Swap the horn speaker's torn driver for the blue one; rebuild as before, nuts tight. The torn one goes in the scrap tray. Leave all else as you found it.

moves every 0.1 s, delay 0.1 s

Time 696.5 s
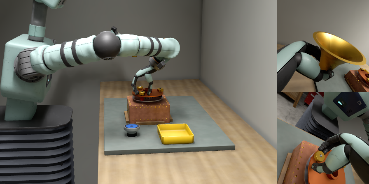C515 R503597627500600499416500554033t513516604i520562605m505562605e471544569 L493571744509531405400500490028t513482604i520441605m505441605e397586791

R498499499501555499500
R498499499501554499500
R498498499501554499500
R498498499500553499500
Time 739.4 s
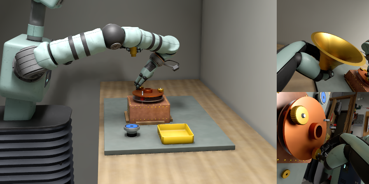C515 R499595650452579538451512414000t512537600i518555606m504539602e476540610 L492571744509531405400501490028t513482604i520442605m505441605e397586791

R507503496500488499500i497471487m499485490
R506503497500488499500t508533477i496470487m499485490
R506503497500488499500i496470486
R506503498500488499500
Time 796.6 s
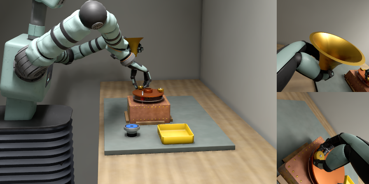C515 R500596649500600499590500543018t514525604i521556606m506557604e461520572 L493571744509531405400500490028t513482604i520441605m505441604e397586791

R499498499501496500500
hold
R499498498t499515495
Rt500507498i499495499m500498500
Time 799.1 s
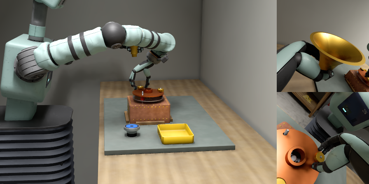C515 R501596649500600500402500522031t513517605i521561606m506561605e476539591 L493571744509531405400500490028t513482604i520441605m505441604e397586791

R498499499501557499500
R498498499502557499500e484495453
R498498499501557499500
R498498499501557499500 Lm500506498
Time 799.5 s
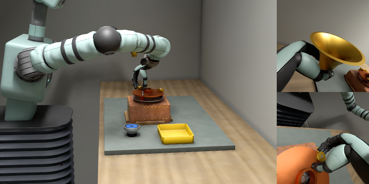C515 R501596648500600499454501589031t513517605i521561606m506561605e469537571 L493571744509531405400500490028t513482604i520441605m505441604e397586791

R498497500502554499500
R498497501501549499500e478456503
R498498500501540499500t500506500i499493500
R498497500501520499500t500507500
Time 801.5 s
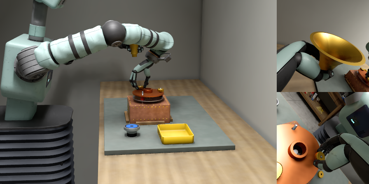C515 R501596649500600502410501457018t514525604i520555605m504556604e474533610 L493572744509531405400500490028t513482604i520441605m505441604e397586791

R497498499499442499500
R497498498499442499500
R497498497499442499500
R497498497499442499500t498518494i498491497m501494498
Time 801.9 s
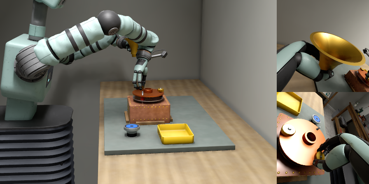C515 R501596650500600501476501403018t515524604i521555605m504555604e469524614 L493572744509531405400500490028t513482604i520441605m505441604e397586791

R497498497500442499500
R497498497500442500500
R497498497500443500500
R498498497500443500500
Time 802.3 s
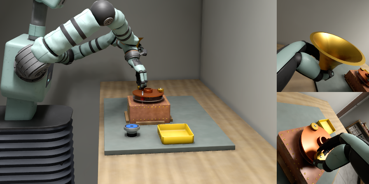C515 R501596650500600500559500419019t514524604i520555605m505556604e465516604 L493572744509531405400500490028t513482604i520441605m505441604e397586791

R498498496501442500500
R498498496501442500500
R498498496501443500500
R498498497501442500500
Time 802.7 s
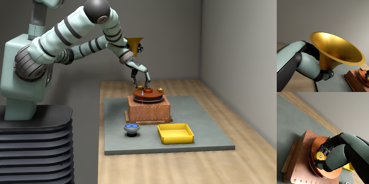C515 R500596650500600500598500482019t514524604i520555605m506556604e463516589 L493571744509531405400500490028t513482604i520441605m505441604e397586791

R498498497501447500500
R498498497501469499500e494507477
Lt501487497i499508498m500505499
hold
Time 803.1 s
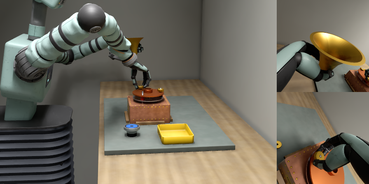C515 R500596649501600500586500550019t514525604i520556605m506556604e461520572 L493571744509531405400500490028t513482604i520441605m505441604e397586791

hold
R499498497501499500500t498512496i499493498m500495498
R498498497501502501500t499504499i500498499m500499499
R498498498501524501500t500499500i500501500m500501500
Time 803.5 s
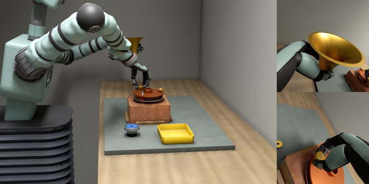C515 R500596649500600500586500551019t514524604i521556605m506556604e461520572 L493571744509531405400500490028t512482604i520442605m506440605e397586791

R498498498500547500500t500498500i500501500m500501500
R498498499500556500500t500498500i499502500m500502500
R498499500500557500500t500498500i499502500m500503500
R498499500500557500500t501497500i500503500
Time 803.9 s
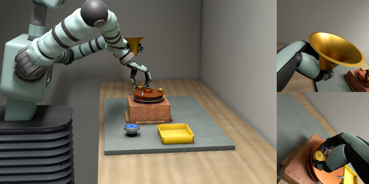C515 R500596649499600500599501485024t513521604i520558605m506558604e464516590 L493571744509531405400500490028t512482604i520442605m506440605e397586791

R499498499500557499500i500502500m500501500
R498499499500557500500
R498499498500557500500
R499499498500557500500
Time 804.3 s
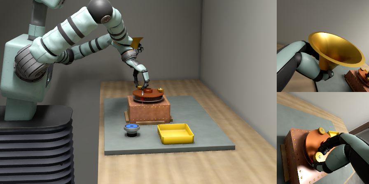C515 R500596649500600501552501414029t514519604i520560605m506560604e466518608 L493572744509531405400500490028t512482604i520442605m506440605e397586791

R499499499500557500500t499499500i500501500m500501501
R499499499500556500500
R499499498500556500500
R499499498500556500500
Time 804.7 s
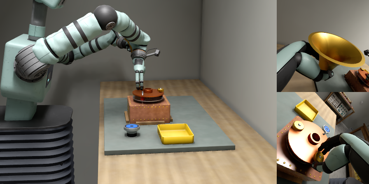C515 R501596649501600501467501406030t513518604i520561605m506561605e470526615 L493572744509531405400500490028t512482604i520442605m506440605e397586791

R499499498500556501500
R499499498501556501500
R499499497501556500500
R498499497500556500500
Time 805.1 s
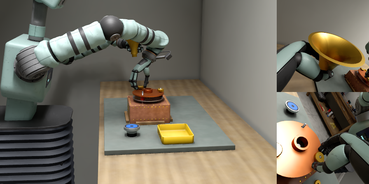C515 R501596649500600501407500464030t513518604i520561605m506561605e475535606 L493572744509531405400500490028t512482604i520442605m506440605e397586791

R498499497500556500500 Lt503487497m499506498
R499499498501557500500
R499498499501557499500e492505449
R498498499501557499500
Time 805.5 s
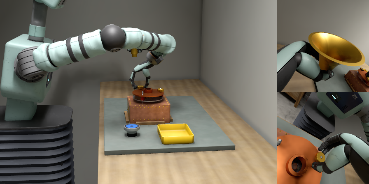C515 R501596649500600499413500548030t513518604i520561605m506561605e475539584 L493571744509531405400500490028t513482604i520442605m505441605e397586791

R497498499501557500500
R498498499501557500500e479486464
R499498499501556499500
R498498500501552498500
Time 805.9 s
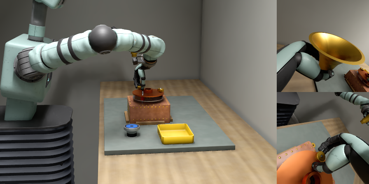C515 R501596648499600499481501598030t513518604i520561605m506561605e466533568 L493571744509531405400500490028t514482604i519442605m505441605e397586791

R497498501501548498500i500499500e477452509
R497497500501534499500t499504500i500495500
R498497499501515499500e491478513 Lt501487498
R499498499501502500500i500495500
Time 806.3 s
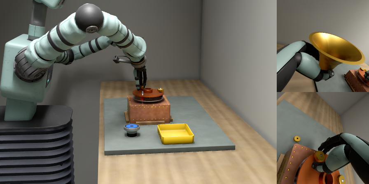C515 R500596649500600500540500592028t513520604i520559605m506561605e458517572 L493571744509531405400501490028t514482604i519442605m505441605e397586791

Rt500503501i500499500
R499499498500485500500t500499501i499499500
R499499499499464499500t501504499i499496499m499497499
R499499498500451500500t501511496i499492498m499493498
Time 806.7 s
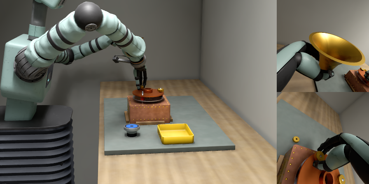C515 R500596649500600499525501597025t512522605i520558606m506561605e462526568 L493571744509531405400501490028t513482605i519442605m505441605e397586791

R499499498500445500500t502518494i499489497m499490497
R499499499501443500500i499488497
R498498500501443500500t501515495i498487496m500491497
R498498499500443500500
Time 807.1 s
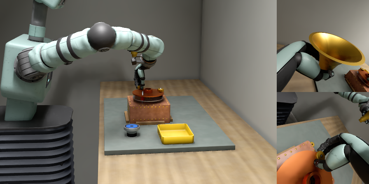C515 R501596649500600500445500583019t513526603i521556605m505558605e472538577 L493572744509531405400500490028t513482605i519442605m505441605e397586791

R498498499500442500500i498489497
R498498500500443500500 Lt500487497m500505499
R498498499499443499500e502491555
R497498499499443499500t502517494
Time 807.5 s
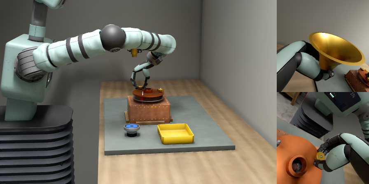C515 R501596649500600501401499511019t512525604i520555605m505557604e476537599 L493572744509531405400500490028t512482605i519442605m505440605e397586791

R497498499499443499500
R497498499499442499500
R497498498499442499500
R497498498499442499500
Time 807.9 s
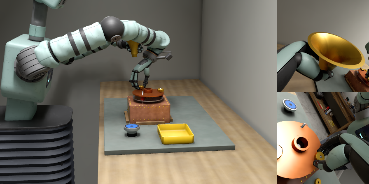C515 R501596649500600501427500431019t513524604i520555605m505556604e472529614 L493572744509531405400500490028t512482605i519442605m505440605e397586791

R497498498499442499500t501519493i499491497m500495498
R497498497500442499500
R498498497500443499500 Lt503487497i500507498m500506498
R498498497500443499500t500518494
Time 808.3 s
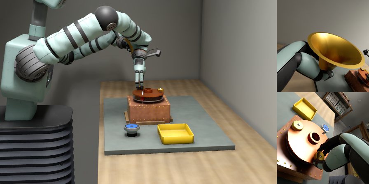C515 R501596650500600501506501400019t514524604i520555605m505556604e467520612 L493572744509531405400500490028t512482605i519442605m505440605e397586791

R498497497500442499500
R498497497500442499500
R498498497500442500500
R498498497500442500500
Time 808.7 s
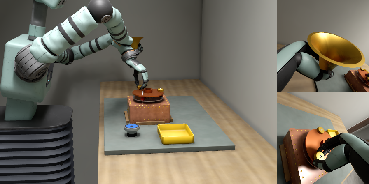C515 R500596649500600500580500440019t514524604i520555605m505556604e464515598 L493571744509531405400500490028t513482604i520442605m505440605e397586791

R498498497501443500500
R498498497501443500500
R498498497501442500500
R499498497501455499500
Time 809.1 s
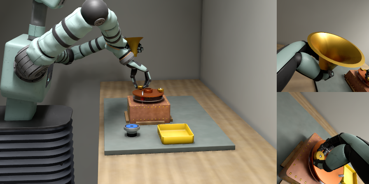C515 R500596649500600499597501523018t514525604i521556605m505556604e462519576 L493571744509531405400500490028t513482604i520442605m505440605e397586791

R499497498501478499500t499517494i498489497
hold
hold
hold
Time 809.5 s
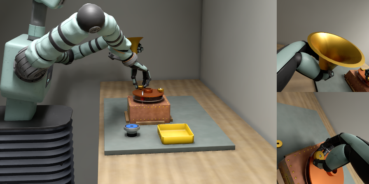C515 R500595649500600499586500551018t514525604i521556605m505556604e461521571 L493571744509531405400500490028t513482604i520442605m505440605e397586791

R498498498t499509497i499494498m500497499
R498498498501503500500t501500500i500500499m500499500
R498498498501523501500t500499500i500501500m500501500
R498498499501546501500t500499500i500502500m500502500e506485538
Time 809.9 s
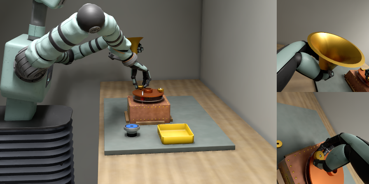C515 R500596649500600500590500545020t514524604i521557605m505556604e461520574 L493571744509531405400500490028t513482604i520442605m505440605e397586791

R498498500500556500500t500498500m500503500
R498498500500557499500t500497500i500502500m500503500
R499499500500557499500t501497500i500503500
R499499499500557500500m500500499
